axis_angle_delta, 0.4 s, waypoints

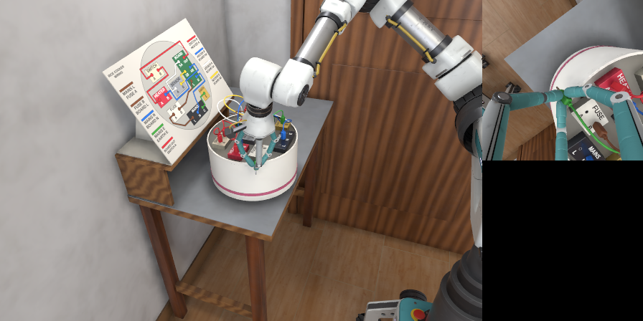R 603 -53 905, 13 -18 -97, 35 -91 22, 5, tips 0 -6 197, 10 4 198, -10 3 198. Base. Camera 339 714 1553, 29 -73 -61, -94 -32 -7

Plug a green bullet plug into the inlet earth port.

position: 0.0 0.0 0.2; rotation: -0.35 0.93 0.11 0.1; gripper: 0.4; thumb: 0.0 0.8 -0.3; index: -2.1 -0.7 -0.9; middle: 2.1 -0.7 -0.9
base: 0.0 0.0 0.0
